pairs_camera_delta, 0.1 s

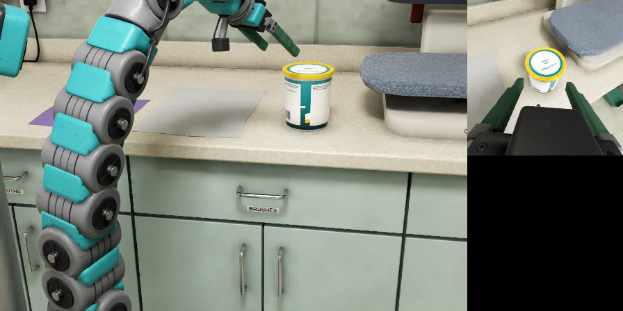R 88 -216 1240, 55 36 75, 72 26 -65, 71. Camera 1361, -2 -92 -39

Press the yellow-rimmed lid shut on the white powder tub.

position x=-6 y=+1 z=-8 rotation rx=-0.3 ry=+0.0 rz=+0.2 grip=+9
